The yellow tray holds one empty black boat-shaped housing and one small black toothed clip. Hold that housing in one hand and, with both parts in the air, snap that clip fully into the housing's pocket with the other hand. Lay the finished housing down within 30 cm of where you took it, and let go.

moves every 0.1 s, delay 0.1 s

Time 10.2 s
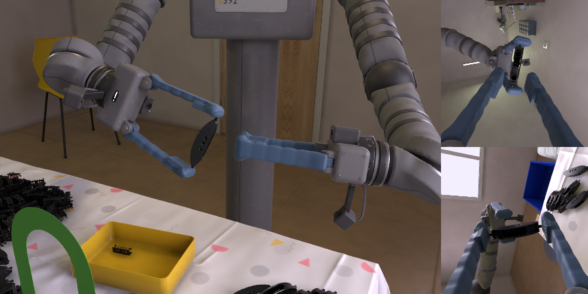C521 R493553393582534454456589486083e426555502 L506554393402492515487479403033e586547464

L478498503
L472498504
L470498504
L473498504
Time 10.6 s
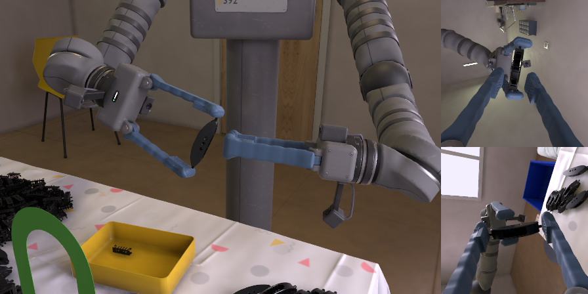C521 R493553393582534454456589486083e426555502 L501553394402492516487478403033e583548465

L480499503
L486499502
L492499501
hold
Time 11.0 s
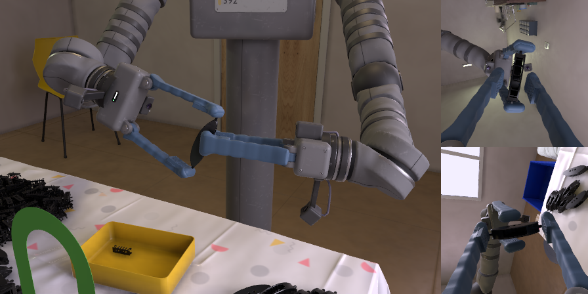C521 R493553393582534454456589486083e426555502 L494553395402492516486478403033e580548465

hold
L500500500500500500466
hold
hold
L500500500
